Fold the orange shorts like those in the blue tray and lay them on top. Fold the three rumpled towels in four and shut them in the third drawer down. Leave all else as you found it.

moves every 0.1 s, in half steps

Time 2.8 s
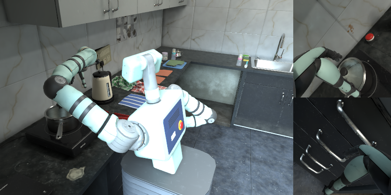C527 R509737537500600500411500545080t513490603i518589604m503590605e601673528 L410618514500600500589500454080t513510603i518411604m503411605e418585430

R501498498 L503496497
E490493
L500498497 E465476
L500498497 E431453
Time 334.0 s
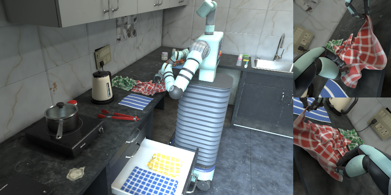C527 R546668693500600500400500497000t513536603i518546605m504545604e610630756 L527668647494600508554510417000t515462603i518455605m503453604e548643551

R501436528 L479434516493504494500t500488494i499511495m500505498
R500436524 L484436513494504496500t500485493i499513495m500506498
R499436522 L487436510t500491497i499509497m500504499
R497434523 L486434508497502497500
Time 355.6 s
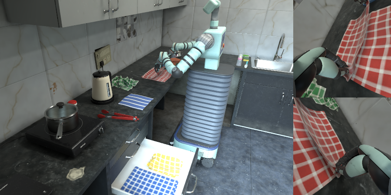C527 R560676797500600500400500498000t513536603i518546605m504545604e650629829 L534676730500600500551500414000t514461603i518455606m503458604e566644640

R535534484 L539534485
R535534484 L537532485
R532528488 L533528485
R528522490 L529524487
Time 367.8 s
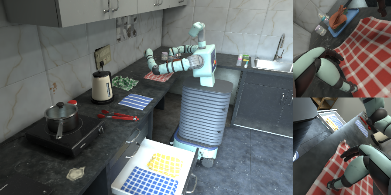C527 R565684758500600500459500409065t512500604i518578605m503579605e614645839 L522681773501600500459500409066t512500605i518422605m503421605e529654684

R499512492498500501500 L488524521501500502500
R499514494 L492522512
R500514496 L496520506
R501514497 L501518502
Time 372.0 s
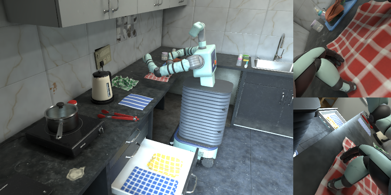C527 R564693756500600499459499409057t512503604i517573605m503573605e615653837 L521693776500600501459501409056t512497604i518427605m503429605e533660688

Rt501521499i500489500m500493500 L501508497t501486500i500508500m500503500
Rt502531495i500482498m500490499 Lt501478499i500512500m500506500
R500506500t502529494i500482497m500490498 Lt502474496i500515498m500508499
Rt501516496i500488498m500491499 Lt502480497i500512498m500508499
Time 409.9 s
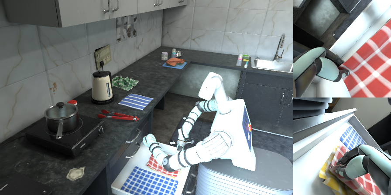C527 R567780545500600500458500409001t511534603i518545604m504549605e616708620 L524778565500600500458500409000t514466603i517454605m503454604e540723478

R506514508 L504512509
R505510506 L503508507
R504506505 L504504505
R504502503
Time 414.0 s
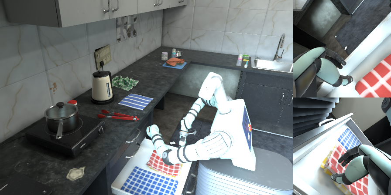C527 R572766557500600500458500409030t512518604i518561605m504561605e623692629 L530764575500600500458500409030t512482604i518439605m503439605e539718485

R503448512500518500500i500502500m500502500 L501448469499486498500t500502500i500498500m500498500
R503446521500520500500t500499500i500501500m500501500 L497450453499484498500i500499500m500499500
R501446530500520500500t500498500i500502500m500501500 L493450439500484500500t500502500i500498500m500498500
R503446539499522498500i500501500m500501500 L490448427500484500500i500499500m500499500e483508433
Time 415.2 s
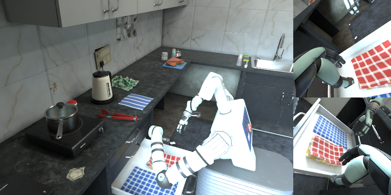C527 R574736580500600500421500439039t513514604i518565605m503565605e646663634 L523736535500600501492501400039t513487604i518435605m503434605e528716443

R501494502 Le502504499
L500496500500500500500
L500496500
hold
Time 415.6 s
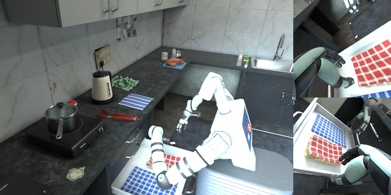C527 R573736580500600500420500440039t513514604i518566605m503565605e646663634 L523736534500600500494500400040t513487604i518435605m503434605e529717443

R503490496 L501490497e497488499
R501482497e502494499 L501480497e496468495
R502472499501500502500e503488496 L502472499e499454494
R504466498e505480496 L502466499501500502500e504446494
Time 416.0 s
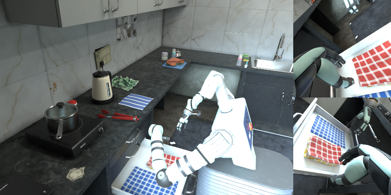C527 R573732580500600500420500440039t513514604i518566605m503565605e647661633 L523732534500600500494500400040t513487604i518435605m503434605e528710442

R503460496e504474494 L501458497e508438494
R501454497e504468494 L501452497e509432496
R501446497e506462493 L502448499e508430498
R502448499501500502500e506464493 L502448499e508434498
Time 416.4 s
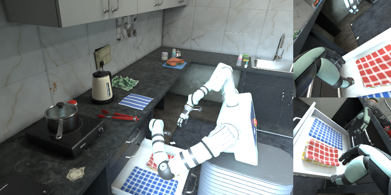C527 R574722580499600500420500440039t513514604i518566605m503565605e649652632 L523722534499600500493500400040t513487604i518435605m503434605e529695440

R500452500e506466493 L501452497e511438499
R499458498e501468493 L502456499e513444500
R501458497e501466493 L502458499e514446502
R501460497e503468492 L501462497e516448501
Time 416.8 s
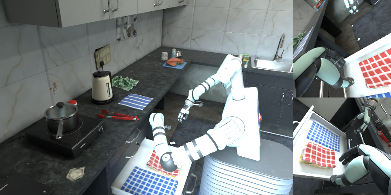C527 R574712580499600501420499440039t513514604i518566605m503565605e651644630 L523712534499600500493500400040t513487604i518435605m503434605e532682440

R502460499e503468492 L501460497e516448501
R502456499e503466492 L502456499e514446502
R501454497e503464492 L502454499e512446503
R502458499e500466491 L502458499e512450503
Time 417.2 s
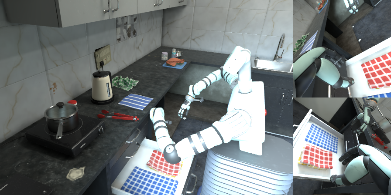C527 R574703580499600500420499440039t513514604i518566605m503565605e652635628 L523703534499600500494500400040t513487604i518435605m503434605e535669440

R502462499e500468491 L501462497e512452503
R501462497e500468491 L499462498e512454503
R501460497e500468491 L500460500e513454505
R502458499e502466490 L502458499e512452503
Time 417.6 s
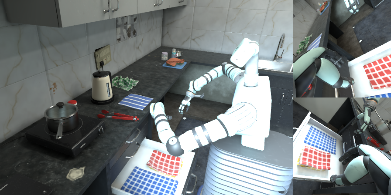C527 R574695580499600500420499440039t513514604i518566605m503565605e653628626 L523695534500600500494500400040t513487604i518435605m503434605e537659440

R502458499e500466491 L503458496e512452503
R501458497e500466491 L503458496e511452504
R501460497e500468491 L501460497e512454506
R501460497e500468491 L499460498e512454506
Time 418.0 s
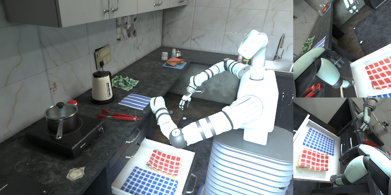C527 R574686580499600501420499440039t513514604i518566605m503565605e654619624 L523686533499600500494500400040t513487604i518435605m503434605e540648440

R501458497499500498500e500466491 L502460499e510454506
R502458499e501466493 L502458499e510454506
R502460499e501468493 L502460499e510456506
R501460497e501468493 L501462497e510458506
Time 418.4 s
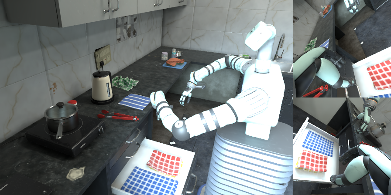C527 R574678580499600500420500440039t513514604i518566605m503565605e655612623 L523677534500600500493500400040t513487604i518435605m503434605e542637441

R501460497e501468493 L501462497e510458506
R501460497e501468493 L501460497e510456506
R501458497e501466493 L502458499e508454507
R502458499e501468493 L502460499e508456507
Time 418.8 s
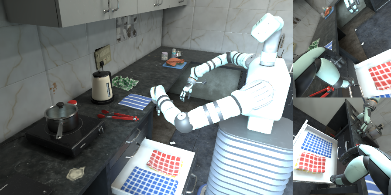C527 R574669580499600500420500440039t513514604i518566605m503565605e656604621 L523669534499600500493500400040t513487604i518435605m503434605e544627442

R502462499e501470493 L501464497e510460506
R501470497e498474492 L501468497499498498500e510462506
R501476497e499480494 L502476499e508470507
R501484497e498492496 L502484499e504482505
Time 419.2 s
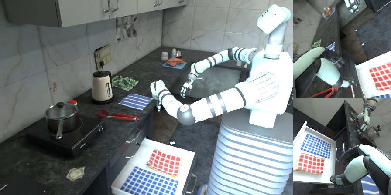C527 R574663580499600500420500440039t513514604i518566605m503565605e656598620 L523663534500600500494500400040t513487604i518435605m503434605e546619443

Re499500498 L501492497e501494502
hold
hold
R502494499
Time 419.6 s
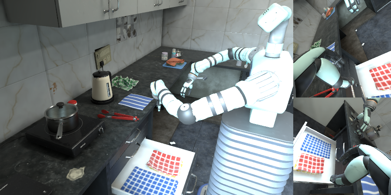C527 R573662580500600500420500440039t513514604i518566605m503565605e657598620 L523662534500600500494500400040t513487604i518435605m503434605e546618443

hold
hold
R501494497499500498500 B500496500
B499489500
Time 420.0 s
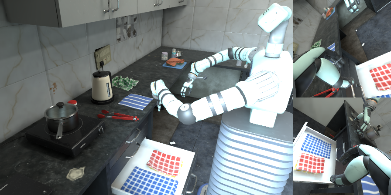C527 R574662581500600500420500440039t513514604i518566605m503565605e657598620 L523662534500600500494500400040t513487604i518435605m503434605e547618443

B499480500
B499472501
B498464501
B497456500
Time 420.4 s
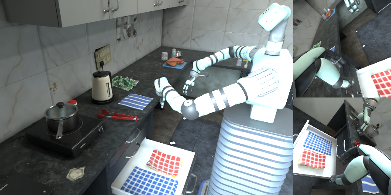C527 R581662593501600500420500440039t513514604i518566605m503565605e663597631 L530662546501600500494500400040t513487604i518435605m503434605e553618454

B497450501
B497445501
B497440501
B497436501
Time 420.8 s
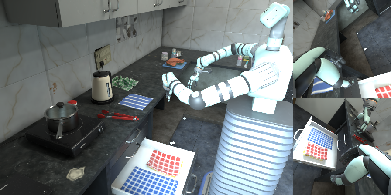C527 R593662615500600500420500439039t513514604i518566605m503565605e674597652 L542662568500600500495500400040t513487604i518435605m503434605e565618475

B496433501
B496432501
B497432501
B497433501
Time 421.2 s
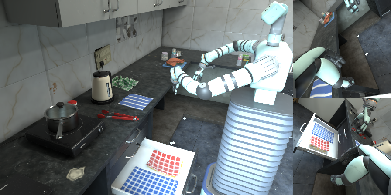C527 R608662642500600500421500439039t513514604i518566605m503565605e688597679 L557662595500600500495500400040t513487604i518435605m503434605e579618501

B496434501
B496438501
B497442501
B497446500
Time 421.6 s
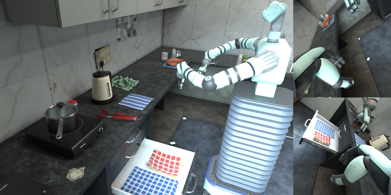C527 R621662666500600499421500439039t513514604i518566605m503565605e701597703 L570662618500600500495500400040t513487604i518435605m503434605e593618525

B497452500
B498460501
B499467501
B499475500
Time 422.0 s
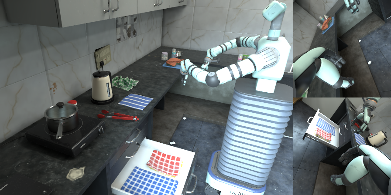C527 R629662681500600499421500439039t513514604i518566605m503565605e710598719 L578662633500600500495500400040t513487604i518435605m503434605e602618541

B499484500
B499493500
B503498500
B510500500
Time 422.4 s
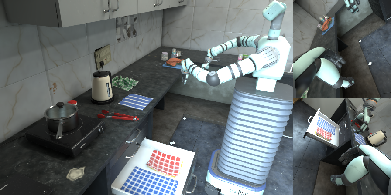C527 R629662683500600500421500439039t513514604i518566605m503565605e711598724 L579662636500600500496500400040t513487604i518435605m503434605e604618545

B518500500
B526499500
R496502506 B534498500
R497500503500500500500 B541498500
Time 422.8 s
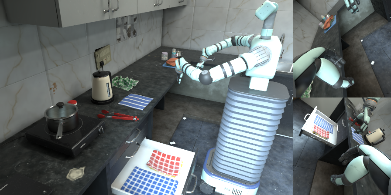C527 R618662689500600500421500439039t513514604i518566605m503565605e702598729 L568662642500600500495500400040t513487604i518435605m503434605e594618551

R498498501 B547498500
B553497500
B557497500
B560497500
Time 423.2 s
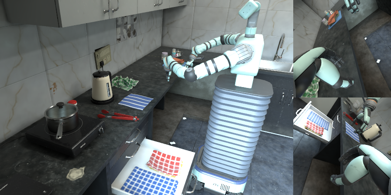C527 R596662701500600500421500439039t513514604i518566605m503565605e682598740 L546662654500600500495500400040t513487604i518435605m503434605e574618562

B562497500
B562497500
B562497500
B560497500
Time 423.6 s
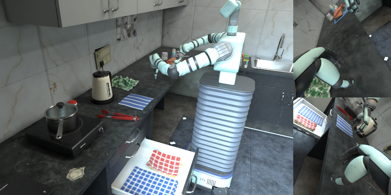C527 R572662714500600500421500439039t513514604i518566605m503565605e657597753 L522662667500600500495500400040t513487604i518435605m503434605e549618575

B557497500
B553497500
B548497500
B542498500
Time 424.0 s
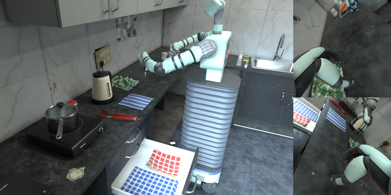C527 R552662725500600500421500439039t513514604i518566605m503565605e637597765 L501662678500600500495500400040t513487604i518435605m503434605e528618586

B535499500
B527499500
B519499500
B510499500
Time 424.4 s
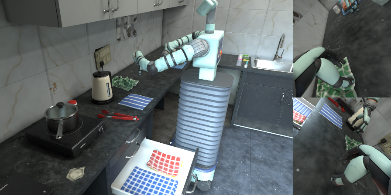C527 R542662730500600500421500439039t513514604i518566605m503565605e626597771 L492662683501600500495500400040t513487604i518435605m503434605e517618592

hold
hold
hold
hold
